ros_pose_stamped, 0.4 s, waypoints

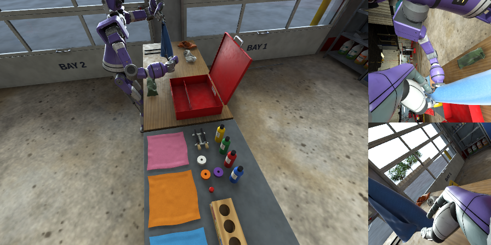R 413 -175 1066, -38 89 -25, 92 39 0, 12, tips 15 27 124, 15 65 126, 6 43 74, -10 40 66. L 407 -19 1297, 48 -58 -66, 77 64 0, 0, tips 15 -43 122, 21 -51 124, 6 -45 63, -10 -43 56. Base. Camera 312 -1496 1734, 10 64 -76, 98 -18 -2
right_pose: {position: {x: 0.4133, y: -0.1752, z: 1.0660}, orientation: {x: -0.437, y: -0.660, z: -0.336, w: 0.510}}
right_gripper: {position: 0.0119}
right_thumb: {thumb_x: 0.0150, thumb_y: 0.0274, thumb_z: 0.1243}
right_index: {index_x: 0.0154, index_y: 0.0654, index_z: 0.1256}
right_middle: {middle_x: 0.0065, middle_y: 0.0433, middle_z: 0.0741}
right_ring: {ring_x: -0.0099, ring_y: 0.0402, ring_z: 0.0664}
left_pose: {position: {x: 0.4066, y: -0.0192, z: 1.2969}, orientation: {x: 0.388, y: 0.823, z: -0.177, w: 0.376}}
left_gripper: {position: 0.0000}
left_thumb: {thumb_x: 0.0145, thumb_y: -0.0432, thumb_z: 0.1223}
left_index: {index_x: 0.0214, index_y: -0.0515, index_z: 0.1241}
left_middle: {middle_x: 0.0063, middle_y: -0.0448, middle_z: 0.0628}
left_ring: {ring_x: -0.0100, ring_y: -0.0431, ring_z: 0.0558}
base: {forward: 0.0000, left: 0.0000, turn_left: 0.000}

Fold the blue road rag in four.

right_pose: {position: {x: 0.4068, y: -0.1642, z: 1.0659}, orientation: {x: -0.487, y: -0.622, z: -0.374, w: 0.485}}
right_gripper: {position: 0.0116}
right_thumb: {thumb_x: 0.0149, thumb_y: 0.0276, thumb_z: 0.1243}
right_index: {index_x: 0.0154, index_y: 0.0652, index_z: 0.1256}
right_middle: {middle_x: 0.0064, middle_y: 0.0430, middle_z: 0.0742}
right_ring: {ring_x: -0.0099, ring_y: 0.0402, ring_z: 0.0665}
left_pose: {position: {x: 0.4067, y: -0.0191, z: 1.2969}, orientation: {x: 0.388, y: 0.823, z: -0.177, w: 0.376}}
left_thumb: {thumb_x: 0.0172, thumb_y: -0.0565, thumb_z: 0.1163}
left_index: {index_x: 0.0197, index_y: -0.0372, index_z: 0.1171}
left_middle: {middle_x: 0.0063, middle_y: -0.0447, middle_z: 0.0628}
left_ring: {ring_x: -0.0100, ring_y: -0.0423, ring_z: 0.0563}
